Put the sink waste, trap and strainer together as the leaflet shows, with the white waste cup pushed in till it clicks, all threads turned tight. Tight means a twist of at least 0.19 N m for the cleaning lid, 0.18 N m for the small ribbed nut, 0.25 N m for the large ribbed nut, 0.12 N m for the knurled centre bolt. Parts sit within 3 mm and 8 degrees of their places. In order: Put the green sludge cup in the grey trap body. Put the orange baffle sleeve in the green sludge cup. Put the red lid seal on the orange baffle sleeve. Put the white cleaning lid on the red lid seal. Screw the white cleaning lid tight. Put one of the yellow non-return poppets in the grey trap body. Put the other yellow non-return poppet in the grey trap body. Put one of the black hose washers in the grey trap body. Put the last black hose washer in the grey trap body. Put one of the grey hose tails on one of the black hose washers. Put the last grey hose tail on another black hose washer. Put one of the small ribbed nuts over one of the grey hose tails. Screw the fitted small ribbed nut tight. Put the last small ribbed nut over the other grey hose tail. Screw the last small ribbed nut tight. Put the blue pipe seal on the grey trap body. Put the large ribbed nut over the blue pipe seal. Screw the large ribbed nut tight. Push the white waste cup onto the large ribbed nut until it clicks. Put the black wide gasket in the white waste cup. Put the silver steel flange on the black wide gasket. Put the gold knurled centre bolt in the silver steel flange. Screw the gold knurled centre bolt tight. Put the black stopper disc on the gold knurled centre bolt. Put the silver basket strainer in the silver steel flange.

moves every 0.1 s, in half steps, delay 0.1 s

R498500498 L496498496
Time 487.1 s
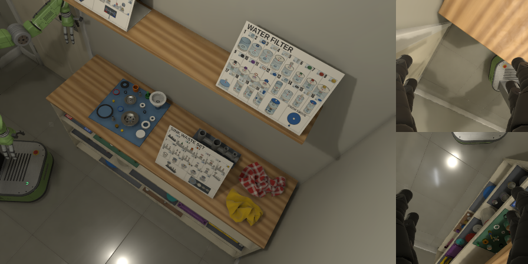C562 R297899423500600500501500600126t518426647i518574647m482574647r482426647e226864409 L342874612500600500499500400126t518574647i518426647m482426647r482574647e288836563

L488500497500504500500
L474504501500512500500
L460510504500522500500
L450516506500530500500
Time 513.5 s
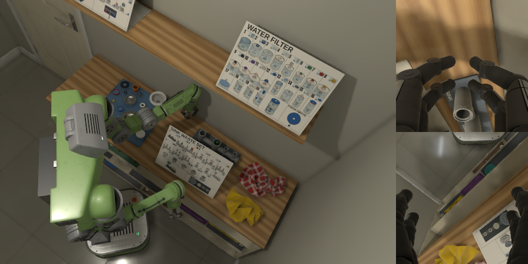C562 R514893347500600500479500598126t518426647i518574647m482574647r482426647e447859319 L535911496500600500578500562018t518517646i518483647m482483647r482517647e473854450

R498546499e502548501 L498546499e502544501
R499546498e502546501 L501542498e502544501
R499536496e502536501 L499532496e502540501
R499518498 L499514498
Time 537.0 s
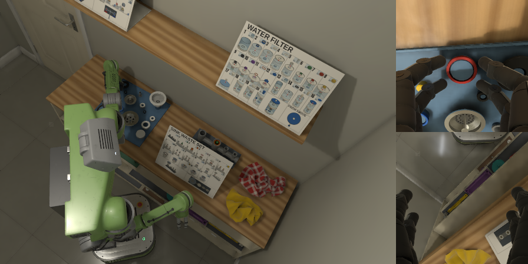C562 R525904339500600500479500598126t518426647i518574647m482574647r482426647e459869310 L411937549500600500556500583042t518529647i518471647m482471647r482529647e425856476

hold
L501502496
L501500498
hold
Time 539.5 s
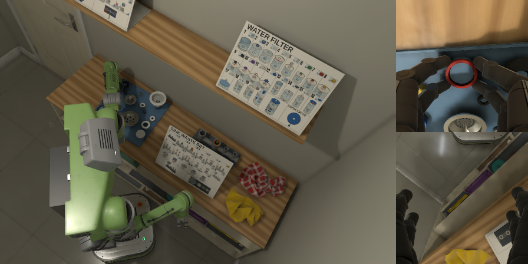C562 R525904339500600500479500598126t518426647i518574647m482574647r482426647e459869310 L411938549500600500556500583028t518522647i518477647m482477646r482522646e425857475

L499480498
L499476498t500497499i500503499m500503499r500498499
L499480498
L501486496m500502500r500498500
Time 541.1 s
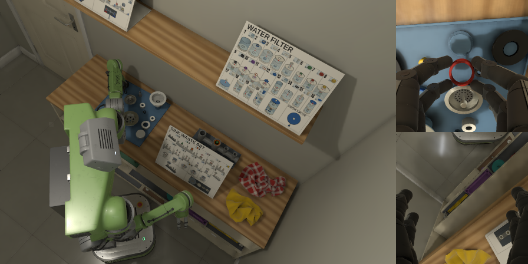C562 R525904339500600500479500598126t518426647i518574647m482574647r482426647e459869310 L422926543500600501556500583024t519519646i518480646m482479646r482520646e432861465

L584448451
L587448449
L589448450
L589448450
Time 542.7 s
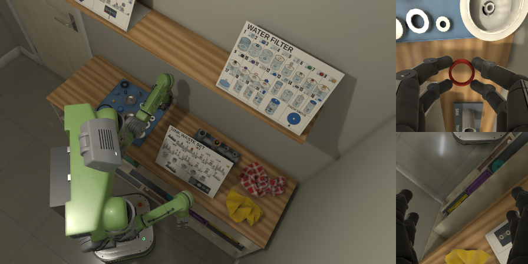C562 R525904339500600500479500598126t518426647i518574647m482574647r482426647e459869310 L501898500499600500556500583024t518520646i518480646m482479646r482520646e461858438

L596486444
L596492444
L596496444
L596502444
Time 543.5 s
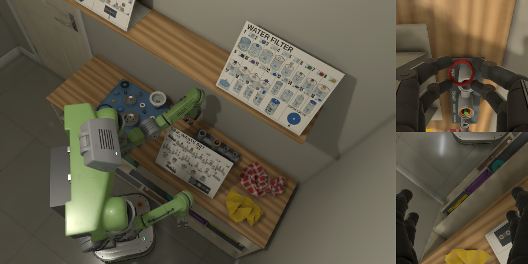C562 R525904339500600500479500598126t518426647i518574647m482574647r482426647e459869310 L540897478499600500556501583024t518520646i518480646m482479646r482520646e480856436

L594514445
L591528448501498496500
L589538450
L581544454
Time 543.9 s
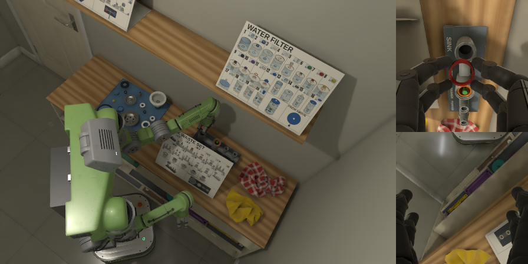C562 R525904339500600500479500598126t518426647i518574647m482574647r482426647e459869310 L563902465499600500556501583024t518520646i518480646m482479646r482520646e497856433

L571544459
L559540466
L545532473
L528524483
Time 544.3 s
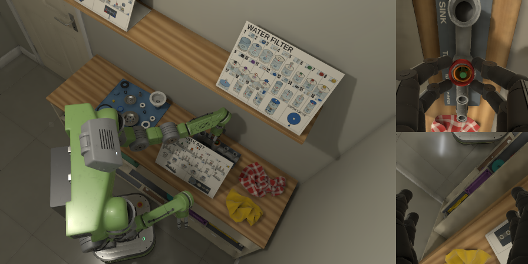C562 R525904339500600500479500598126t518426647i518574647m482574647r482426647e459869310 L578911457499600500556501583024t518520646i518480646m482479646r482520646e506853431

L513518491
L504510499
hold
hold
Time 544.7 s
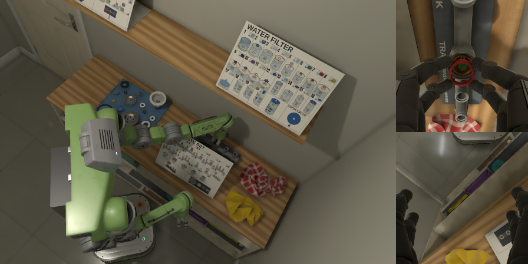C562 R525904339500600500479500598126t518426647i518574647m482574647r482426647e459869310 L581914455499600500556500583024t518520646i518480646m482479646r482520646e508852430

L496498499
hold
hold
L499502498
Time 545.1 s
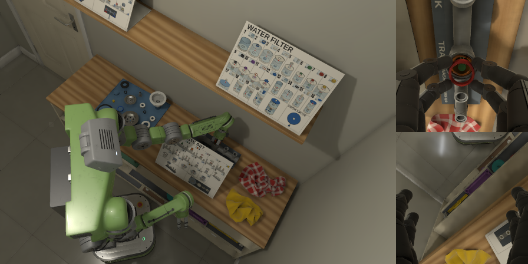C562 R525904339500600500479500598126t518426647i518574647m482574647r482426647e459869310 L581914455500600500556500583024t518520646i518480646m482479646r482520646e508853430

L501506496
L501510496
L499514498
L496512499
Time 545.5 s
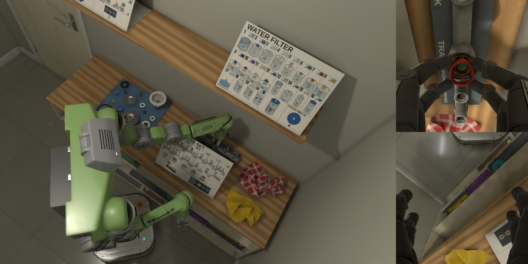C562 R525904339500600500479500598126t518426647i518574647m482574647r482426647e459869310 L582916455500600500556500583024t518520646i518480646m482479646r482520646e508853430

L498506499
hold
hold
hold
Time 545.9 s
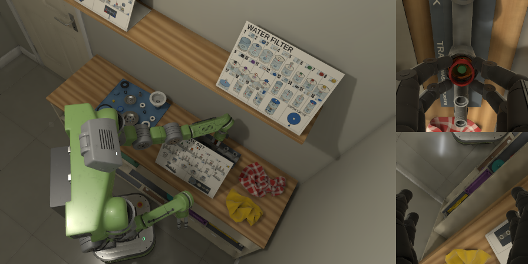C562 R525904339500600500479500598126t518426647i518574647m482574647r482426647e459869310 L582918455500600500555500583024t518520646i518480646m482479646r482520646e508853430

L496500499
L496498501r500501500
L496500501
hold
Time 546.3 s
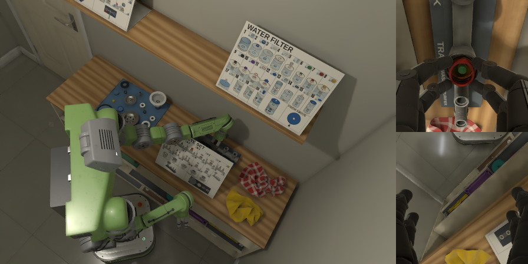C562 R525904339500600500479500598126t518426647i518574647m482574647r482426647e459869310 L581918455500600500555500583024t518520646i518480646m482479646r482520646e508853430

hold
hold
L498500499500498500500
L498500499500500500500t500501500i500499500m500499500r500501500
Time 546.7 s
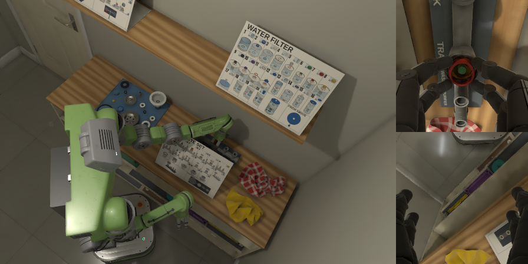C562 R525904338500600500479500598126t518426647i518574647m482574647r482426647e459869310 L581918455500600500555500584024t518520646i518480646m482479646r482521646e508853430

L496498499t500502500i500498500m500498500r500502500
L496494499t500503500i500497500m500497500r500503500
L498486499t500503500i500496500m500496500r500504500
L498476499t500505500i500495500m500496500r500504500
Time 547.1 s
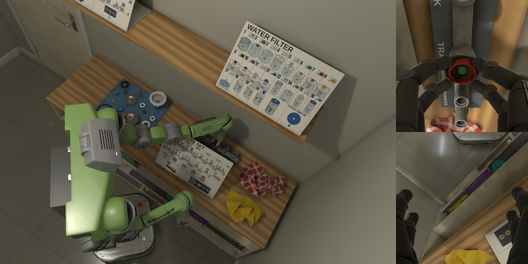C562 R525904339500600500479500598126t518426647i518574647m482574647r482426647e459869310 L581917455500600500556500583029t518523646i518477646m482476646r482523646e508853430

L497472497i500495500r500504500
L497480497m500498501r500503501
hold
Lt500501500
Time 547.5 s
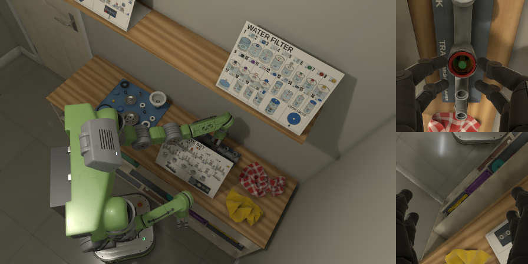C562 R525904339500600500479500598126t518426647i518574647m482574647r482426647e459869310 L581913455500600500556500583038t518527646i518473646m482473646r482527647e508852430

hold
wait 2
L496498501
L494498500
hold
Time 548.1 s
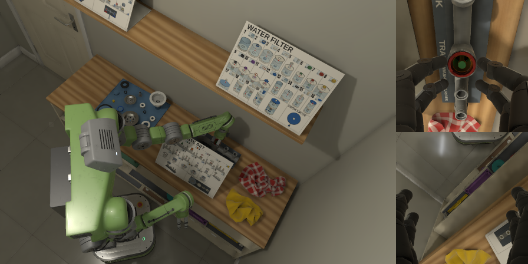C562 R525904339500600500479500598126t518426647i518574647m482574647r482426647e459869310 L581913455500600500555500583039t518527646i518473646m482473647r482528647e508852430

Li500500501
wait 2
L487488503500496500500t500506500i500494500m500494500r500505500
L473478509500490500500t500512500i500489500m500488500r500511500
L458466516500484500500t500516500i500484500m500483500r500516500
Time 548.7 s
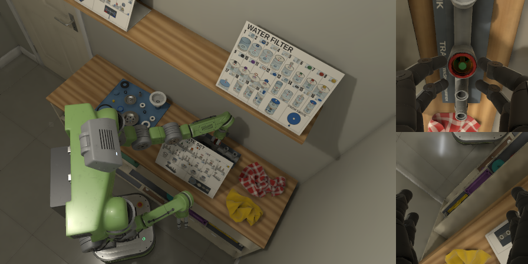C562 R525904339500600500479500598126t518426647i518574647m482574647r482426647e459869310 L580912456500600500554500584044t518530646i518470647m482471647r482530647e505854430

L447458521500480500500t500512500i500487500r500514500
L434446528500474500500
L422438535499468502500
L415436537499464502500
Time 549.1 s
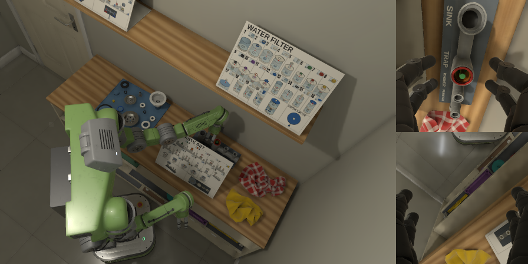C562 R525904339500600500479500598126t518426647i518574647m482574647r482426647e459869310 L568902461501600501539499592072t518544646i518456647m482456647r482544647e496858432

L411442538499462502500m500499500
L404462540499460504500
L399482545497460503500
L396492546497460503500
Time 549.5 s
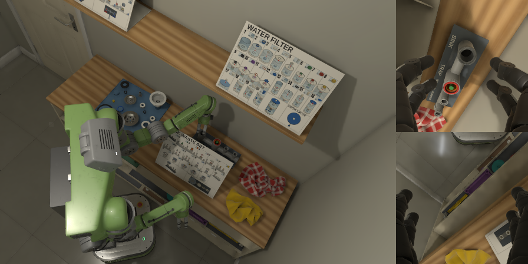C562 R525904339500600500479500598126t518426647i518574647m482574647r482426647e459869310 L548892469501600500511499599073t518544646i518455647m482455647r482545647e483857433

L396494546499462504500
L394496546499462502500
L394498546499460502500
L395506544499460504500
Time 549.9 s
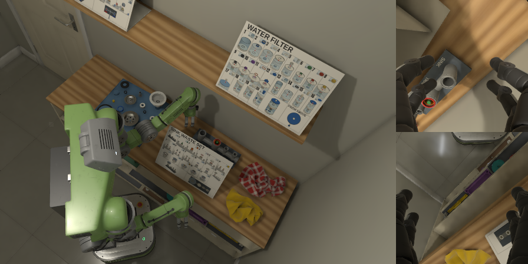C562 R525904339500600500479500598126t518426647i518574647m482574647r482426647e459869310 L527891479502600500483500599073t518544646i518455647m482455647r482545647e469857433

L396516540499460504500
L398536530499460502500
L402554519501460502500
L406564503501462502500
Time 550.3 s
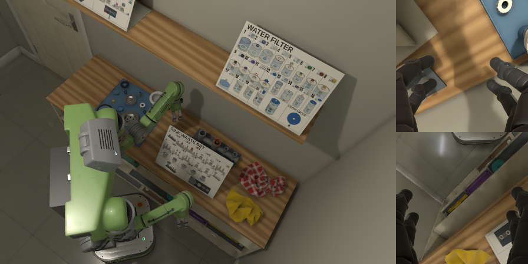C562 R525904339500600500479500598126t518426647i518574647m482574647r482426647e459869310 L505896487501600500455501589073t518544646i518455647m482455647r482545647e458864431

L409566492499462502500
L412568480499462502500
L412570472499460502500
L416568465499460502500
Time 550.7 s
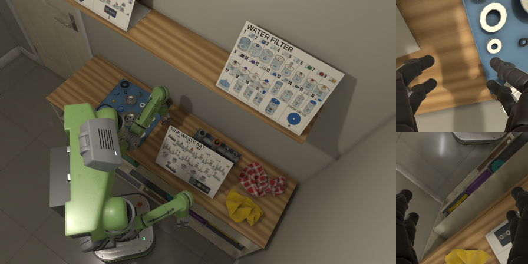C562 R525904339500600500479500598126t518426647i518574647m482574647r482426647e459869310 L486911485501600500432501573073t518544646i518455647m482455647r482545647e447877422

L419566461499462502500
L422562460499464502500
L428556460499466502500
L440546461499470502500
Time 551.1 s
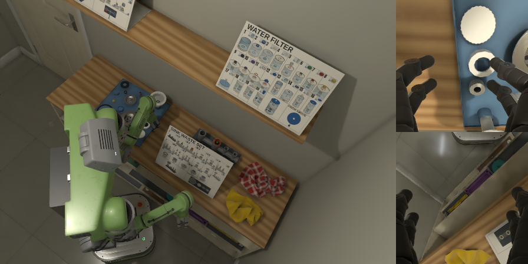C562 R525904339500600500479500598126t518426647i518574647m482574647r482426647e459869310 L469925477501600500414501551073t518544646i518455647m482455647r482545647e439887408

L454536464500476500500
L468524475500482500500
L480516484499488502500
L488508491499494502500
